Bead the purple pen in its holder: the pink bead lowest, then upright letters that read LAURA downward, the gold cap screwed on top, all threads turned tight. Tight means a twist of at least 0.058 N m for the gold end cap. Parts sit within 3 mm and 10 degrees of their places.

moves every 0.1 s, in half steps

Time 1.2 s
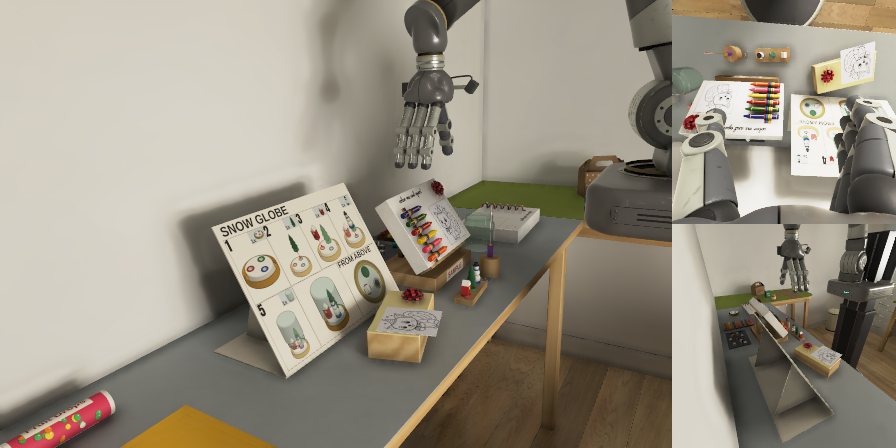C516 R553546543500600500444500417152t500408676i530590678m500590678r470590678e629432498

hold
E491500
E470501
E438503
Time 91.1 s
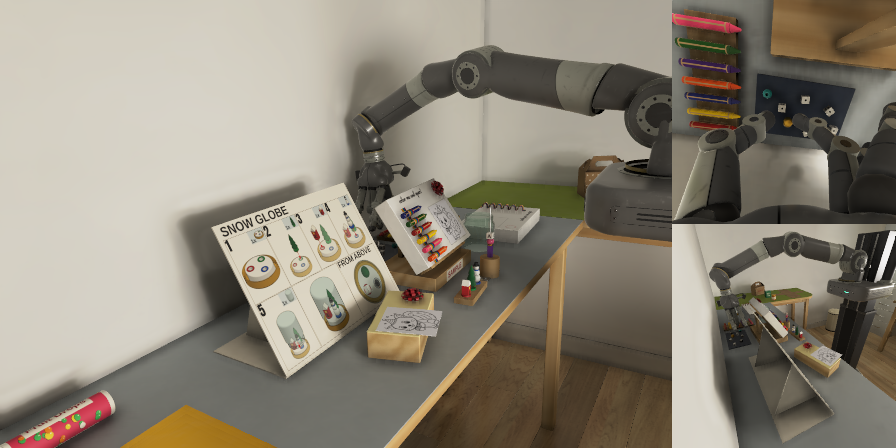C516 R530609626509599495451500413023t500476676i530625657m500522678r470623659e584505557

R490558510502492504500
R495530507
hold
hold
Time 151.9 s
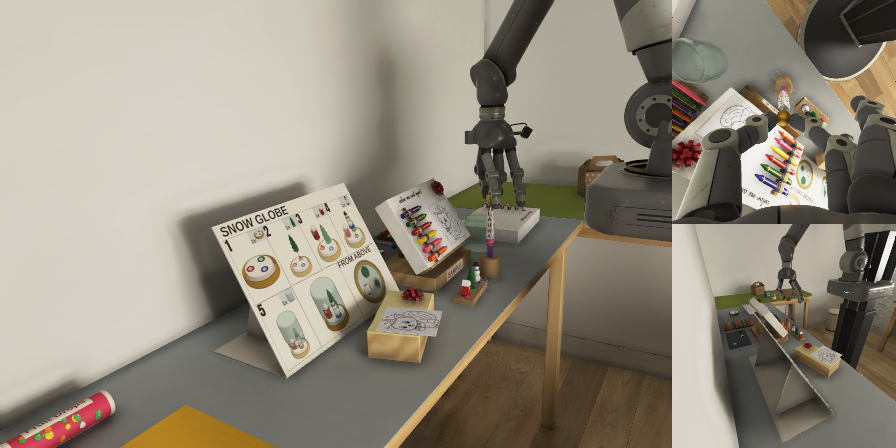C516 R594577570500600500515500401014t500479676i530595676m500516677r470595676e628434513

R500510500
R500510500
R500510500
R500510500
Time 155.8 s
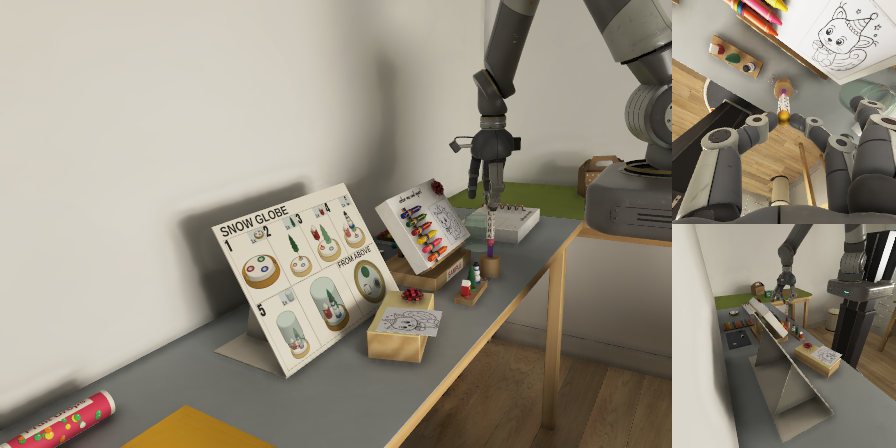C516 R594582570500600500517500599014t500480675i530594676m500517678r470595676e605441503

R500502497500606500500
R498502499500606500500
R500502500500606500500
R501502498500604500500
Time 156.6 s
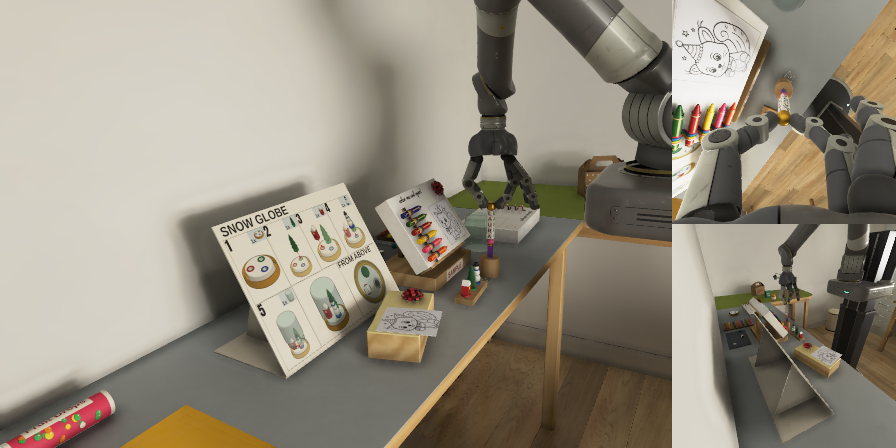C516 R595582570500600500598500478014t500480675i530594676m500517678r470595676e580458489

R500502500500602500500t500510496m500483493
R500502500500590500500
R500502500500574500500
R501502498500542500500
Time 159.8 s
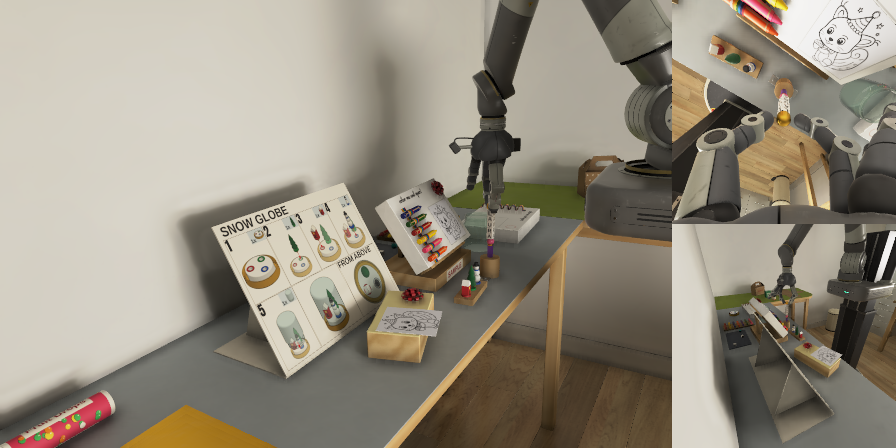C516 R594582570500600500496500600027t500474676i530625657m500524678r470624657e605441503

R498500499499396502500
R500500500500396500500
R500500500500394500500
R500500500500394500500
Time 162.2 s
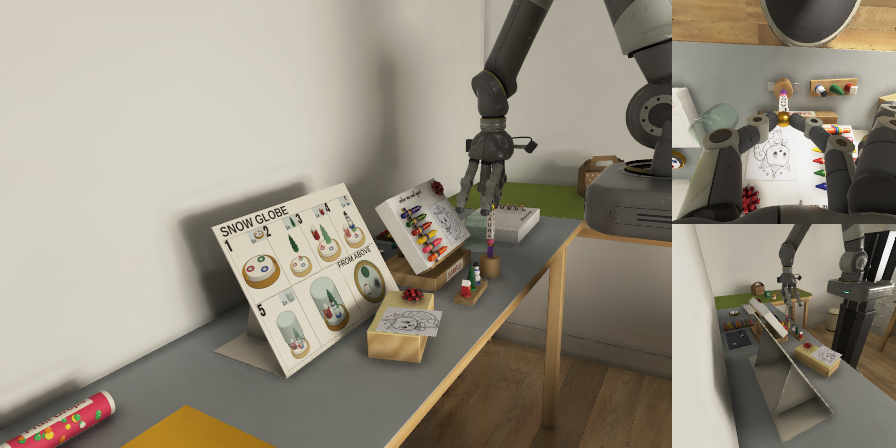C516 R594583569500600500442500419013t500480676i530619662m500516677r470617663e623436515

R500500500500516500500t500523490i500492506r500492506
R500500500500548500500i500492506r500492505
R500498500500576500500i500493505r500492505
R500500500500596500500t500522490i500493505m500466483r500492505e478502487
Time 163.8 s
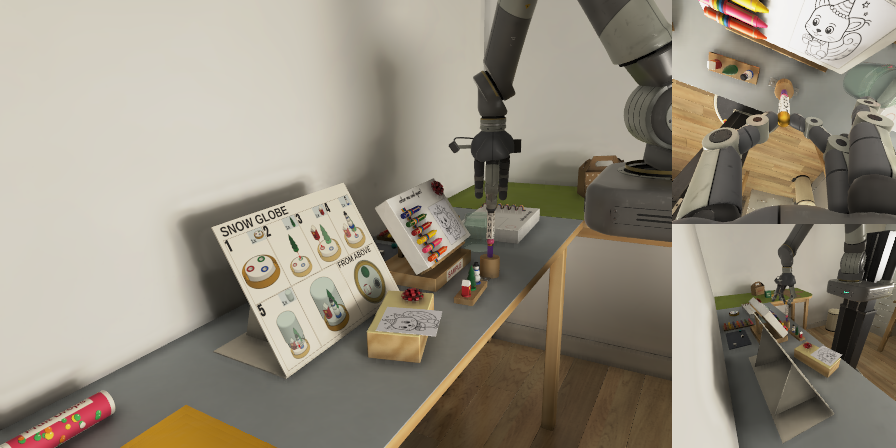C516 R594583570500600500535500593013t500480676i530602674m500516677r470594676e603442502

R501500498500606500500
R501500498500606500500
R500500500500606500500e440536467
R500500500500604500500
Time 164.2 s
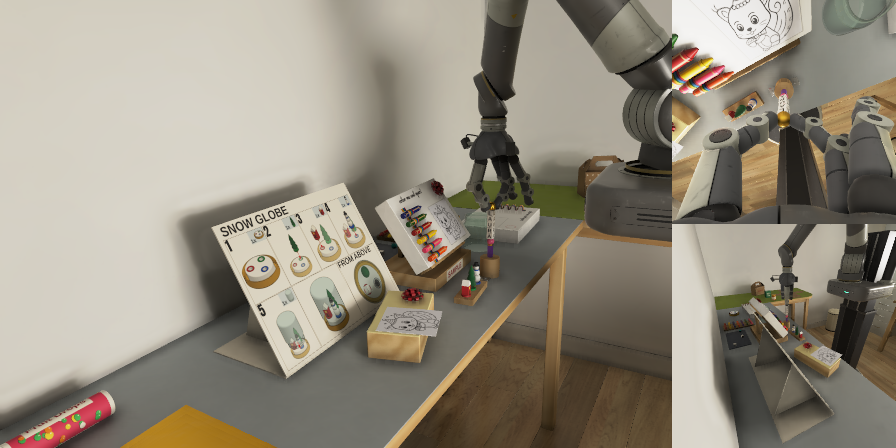C516 R595583570500600500593500538013t500480676i530602674m500516677r470594676e591448495

R500500500500604500500
R501500498500606500500
R501500498500606500500
R498500499500606500500
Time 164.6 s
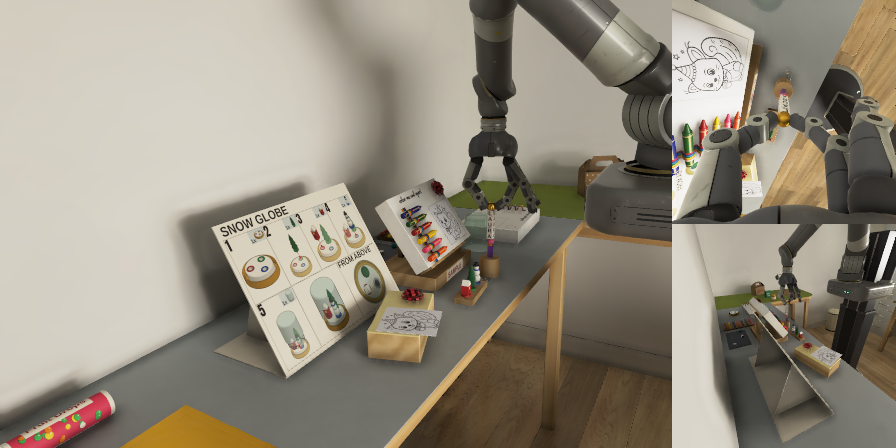C516 R595583569500600500591500459013t500480676i530602674m500516677r470594676e578460488

R500502500500598500500
R500500500500584500500
R500500500500558500500
R500500500500526500500
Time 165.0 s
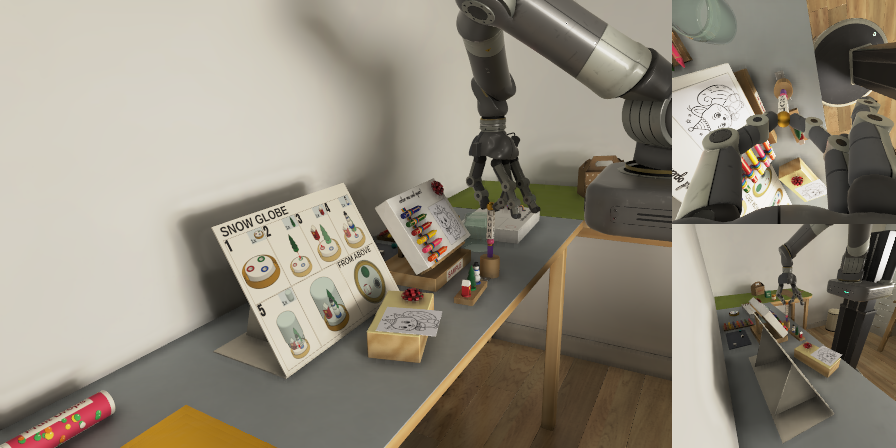C516 R594583569500600500556500417013t500480675i530602674m500516677r470594676e569471484

hold
hold
Rt500517493i500505497m500475488
Rt500506498i500502499m500491497
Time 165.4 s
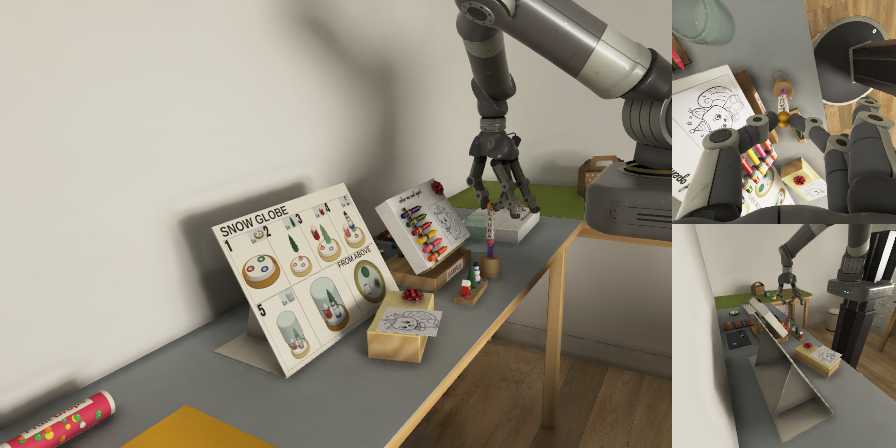C516 R594583569500600500556500417013t500480676i530603674m500517677r470594676e569471484

Rt500499500i500501500m500501500
Rt500498500m500502500
Rt500497500m500502500
Rt500496500i500498501m500503500
Rt500495500i500511493m500505500r500514492
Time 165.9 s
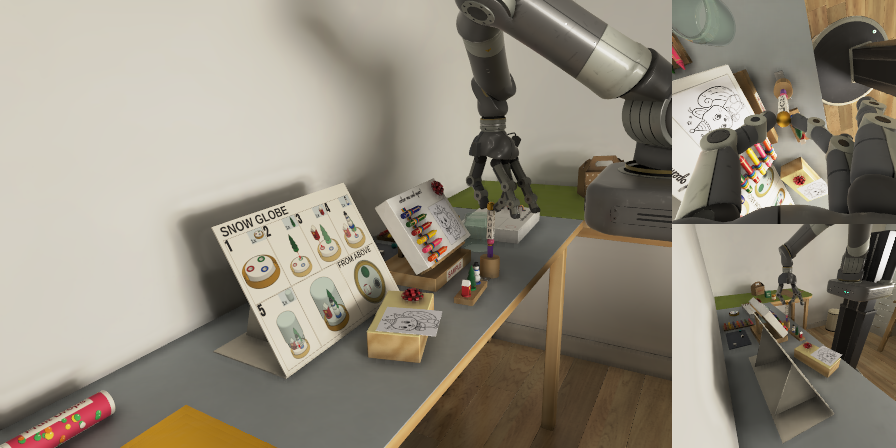C516 R594583569500600500556500417020t500477676i530602674m500520678r470594676e569471484

Rt500497500i500514491m500504500r500520489
Rr500520488
Ri500507495r500517488
R500500500500494500500i500505496r500511491
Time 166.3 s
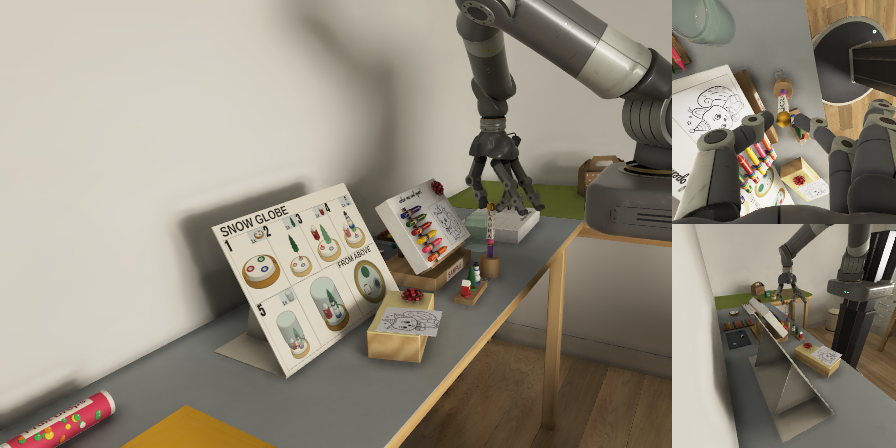C516 R594583569500600500556500417027t500474676i530614666m500524678r470616664e569471484

R500500500500468500500i500505496r500508494
R502500501500438500500i500507494
R502500501499414502500i500507494
R502500501500400500500
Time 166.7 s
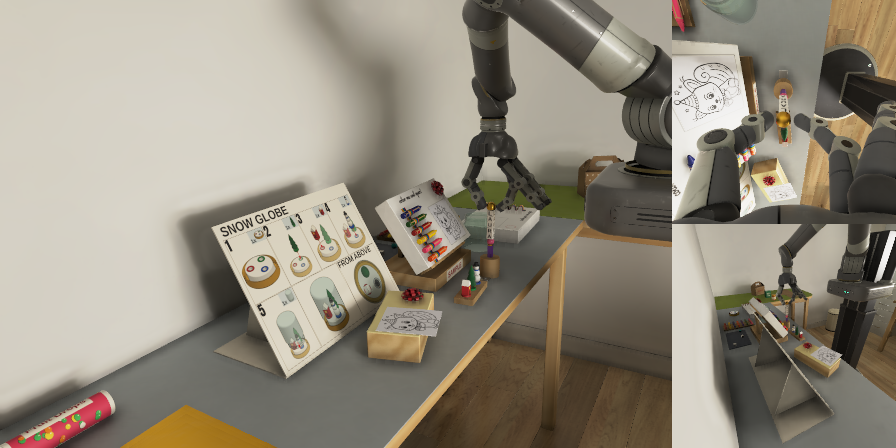C516 R595583569500600500585500448027t500474676i530622660m500524678r470625657e575463487

R499498502500394500500i500503497
R500498500500394500500
R500498500500394500500r500500499
R502500501500394500500i500503497
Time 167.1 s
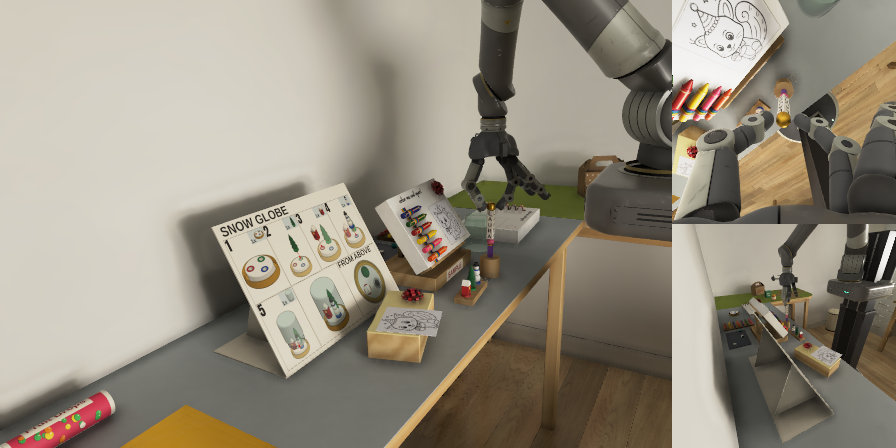C516 R595583570500600500596500527027t500474676i530622660m500524678r470624658e588451493

R500500500500394500500r500501499
R500498500500394500500r500503497
R500498500500394500500r500503497
R500500500500396500500r500505496
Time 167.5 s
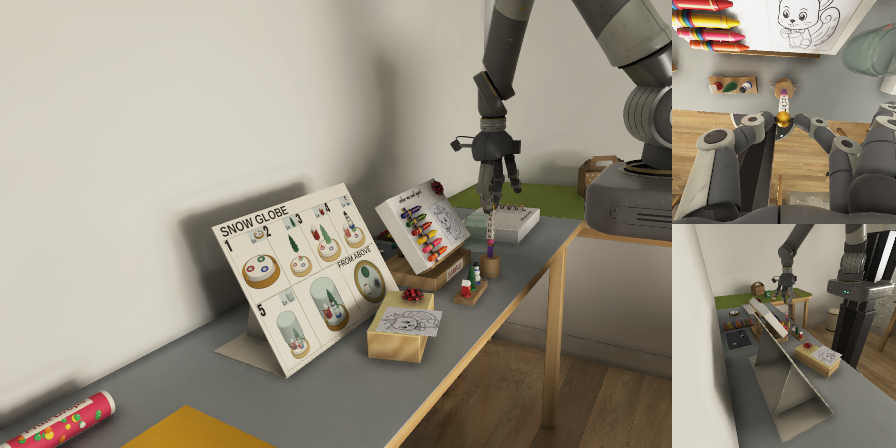C516 R594583570500600500546500589027t500474676i530622659m500524678r470621661e600443501

R500500500500396500500e538484522
R498498499500394500500
R498498499500394500500r500503497
R500500500498396499500
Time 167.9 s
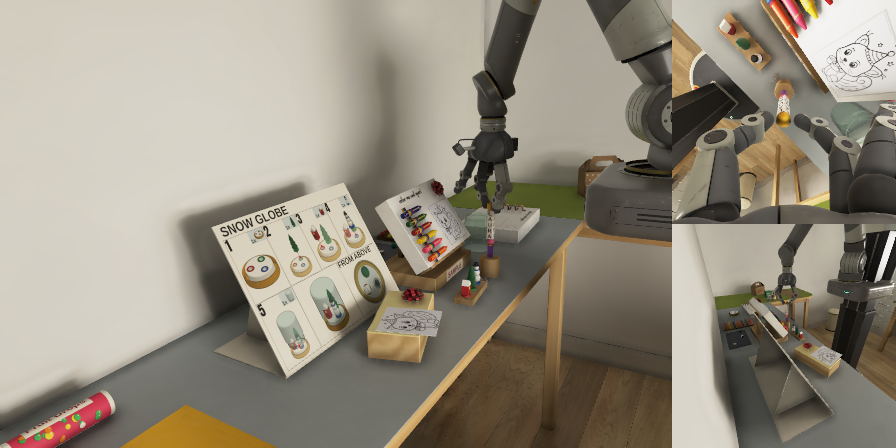C516 R594583570500600501467499594027t500474676i530622659m500524678r470624658e609439506

R502500501498394499500
R500500500500394500500
R498500499500394500500
R500500500500394500500
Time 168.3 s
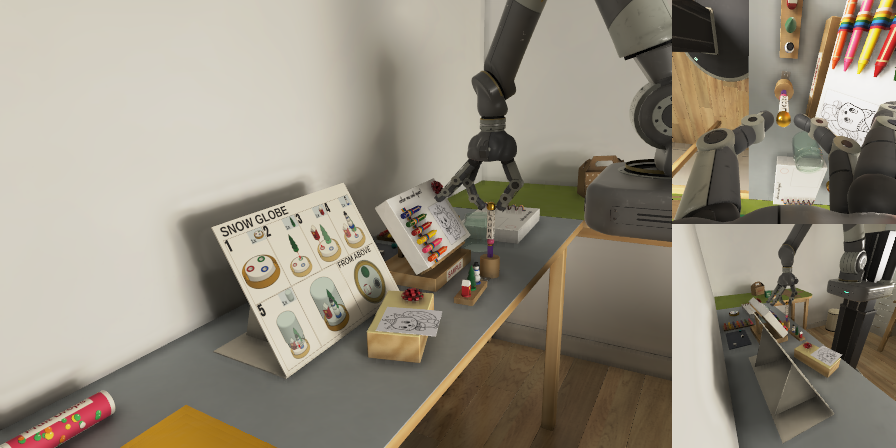C516 R594583570500600500409500540027t500474676i530622659m500524678r470622659e616438510

R500500500500394500500
R501500498500396500500e517496510
R501498498500394500500
R500498500498396499500
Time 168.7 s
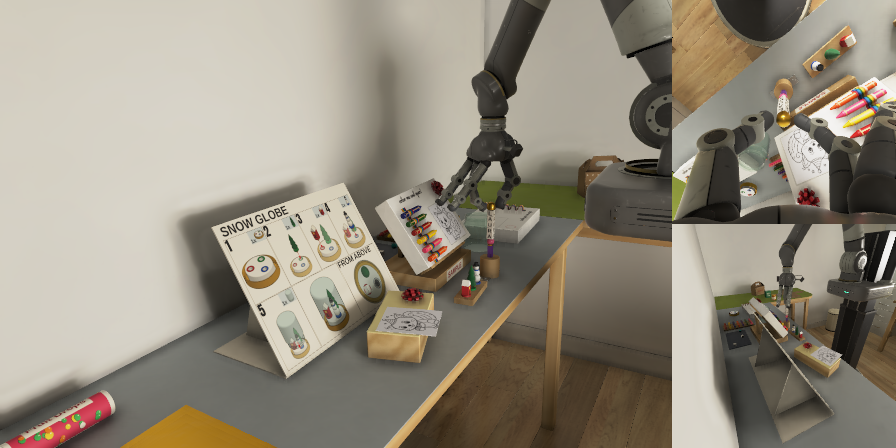C516 R594583569500600501408500461027t500474676i530622659m500524678r470622659e620436513

R500500500498408499500
R500500500500426500500
R500500500500458500500
hold
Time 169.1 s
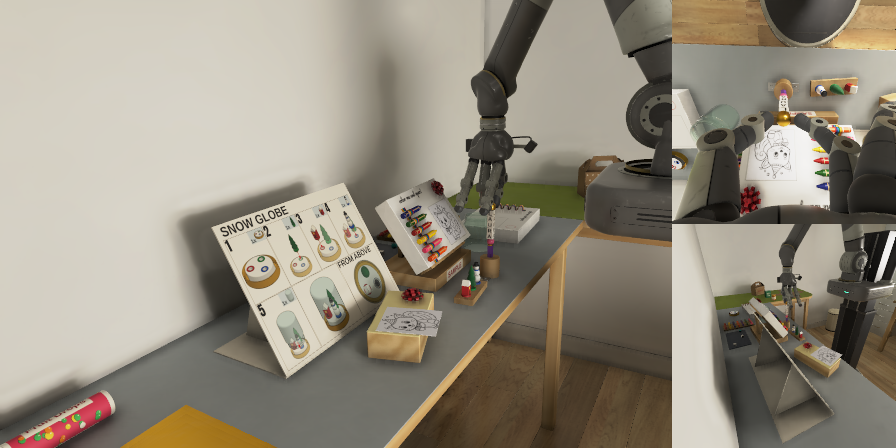C516 R594582569500600500442500419027t500474676i530622659m500524678r470622659e623436515

hold
hold
R500500497t500504500i500503497m500496500r500502498
Rt500505500m500490500
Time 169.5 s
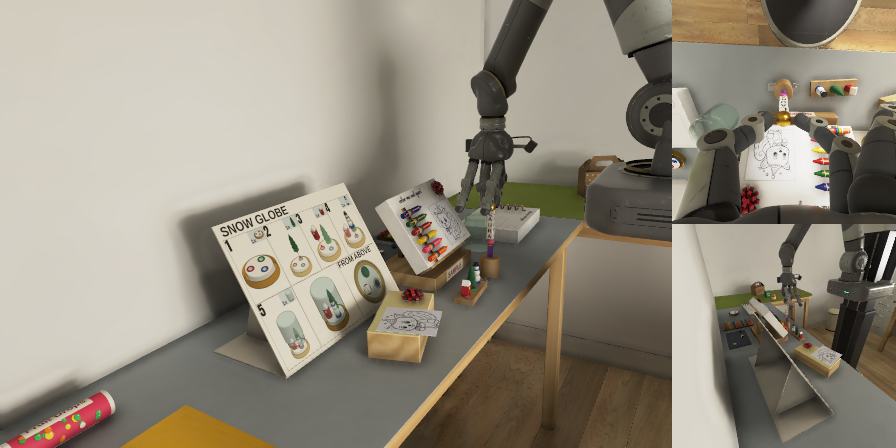C516 R594583569500600500442500419026t500474676i530622659m500523678r470622659e623436515

Rt500505500m500495500
Rt500505500i500503497m500495500r500503497
Rt500505498m500493497
Rt500514494i500499500m500478490r500500499
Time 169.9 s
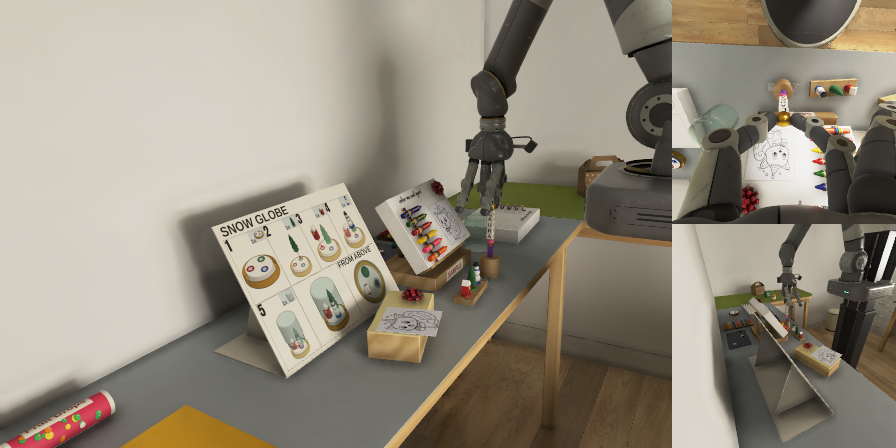C516 R594583569500600500442500419017t500478676i530621660m500518678r470621660e623436515

Rt500522489i500496503m500465481r500497503
Rt500524489i500494505m500463480r500494505
R500498500500504500500t500524489i500495504m500462480r500494505
R500498500500532500500i500496503r500493505
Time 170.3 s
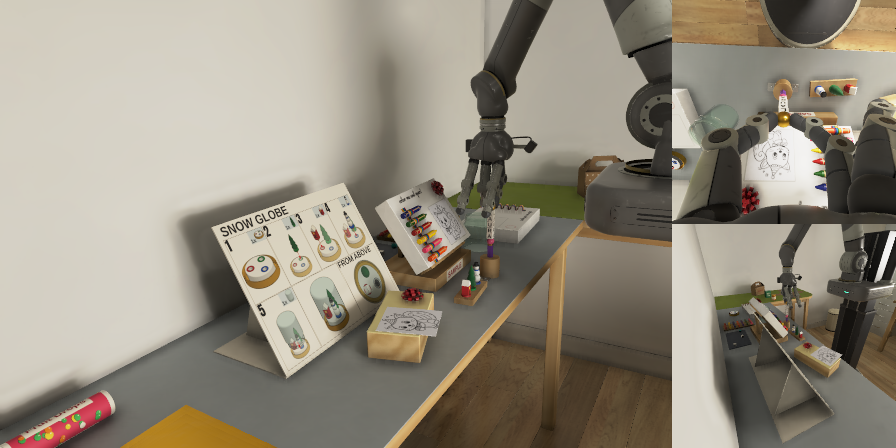C516 R594583569500600500441500419013t500480675i530613667m500517677r470615665e623436515

R499500502500564500500i500496502r500494504
R499500502500586500500i500497502r500496503
R502500501500600500500i500498501r500495503e479504485
R502500501500606500500i500495503
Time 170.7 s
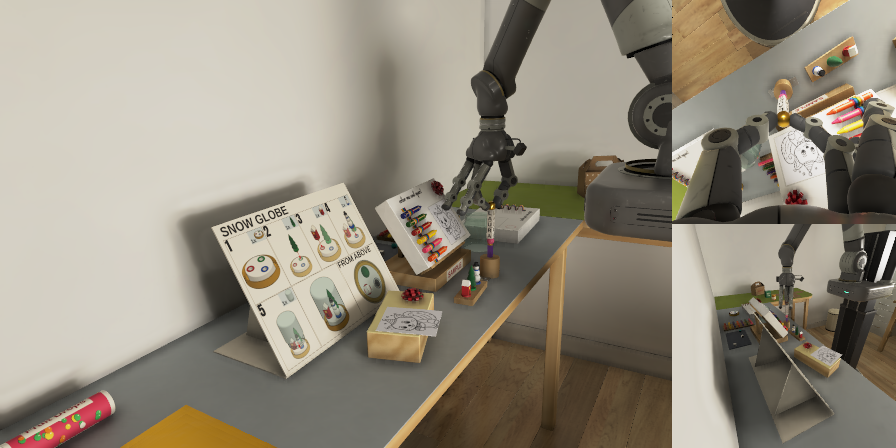C516 R594583569500600500405500468013t500480675i530609670m500516677r470608670e620437513

R500500500500606500500i500495503r500498501
R500500500500606500500i500495503r500497501
R502500501501606498500r500496502
R502500501501606498500
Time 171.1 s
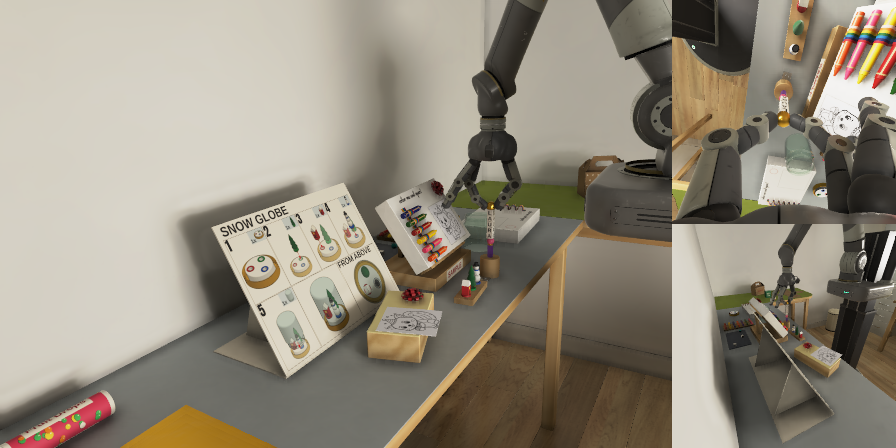C516 R594583570500600500412500548013t500480675i530603673m500516677r470603673e615438510

R500500500500608500500i500498501r500495503e467508481
R500500500500606500500
R500500500500606500500
R500500500500606500500
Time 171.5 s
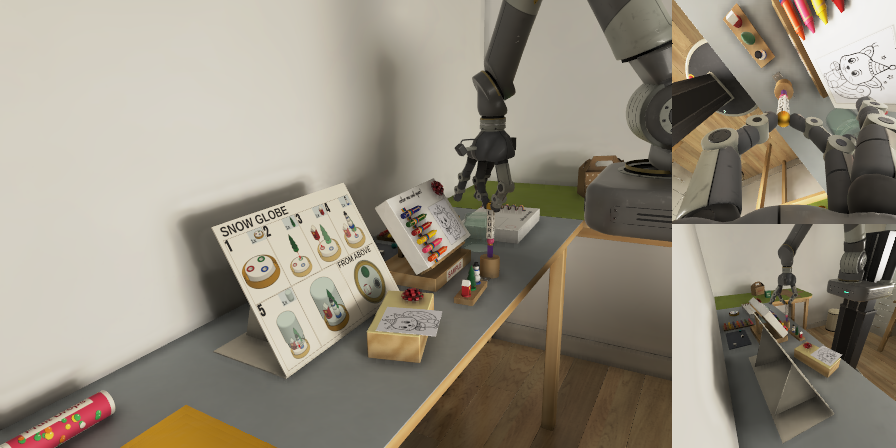C516 R594583570500600500475500597013t500480675i530601674m500516677r470599675e608440506

R501500498500606500500i500499500
R501500498500606500500e455520473
R501500498500606500500i500498501r500500499
R501500498500606500500i500497501
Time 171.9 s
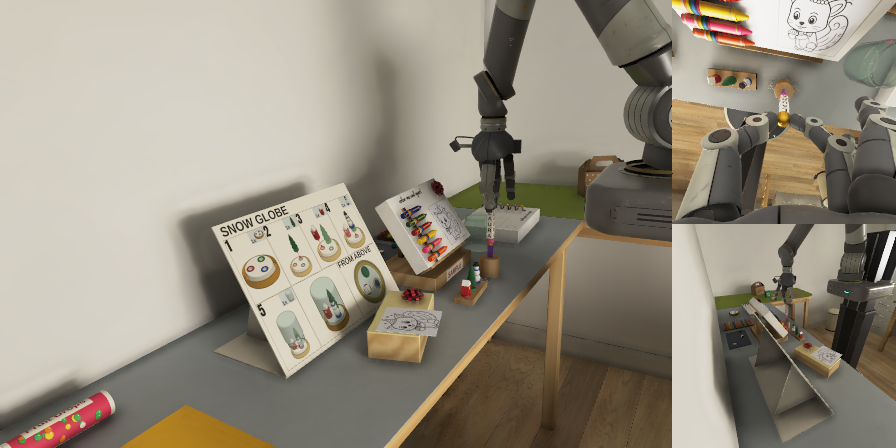C516 R595583570500600501554500584013t500480675i530600674m500516677r470598675e599444500

R500500500500606500500i500496501r500499500
R500500500500604500500i500497501r500497501
R498502499499604502500i500497501e439544469
R500502497499606502500
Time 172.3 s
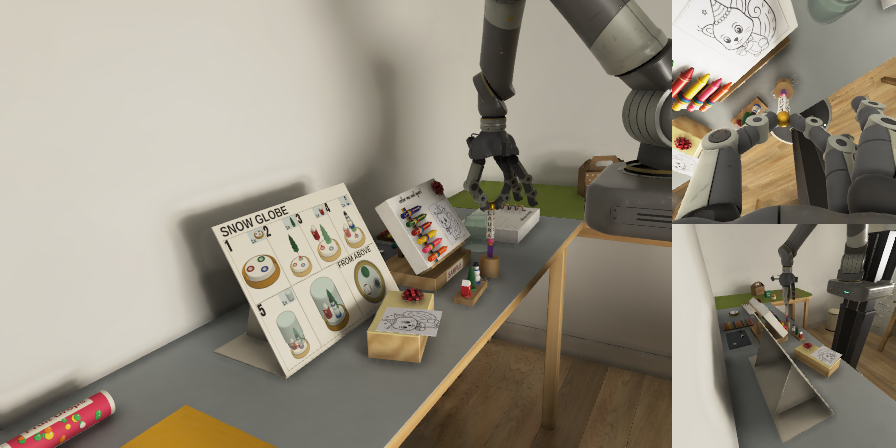C516 R594583570500600500598500519013t500480675i530596676m500516677r470595676e587452493

R501500498500606500500
R500500500500606500500
R500502500500604500500
R500502500500592500500
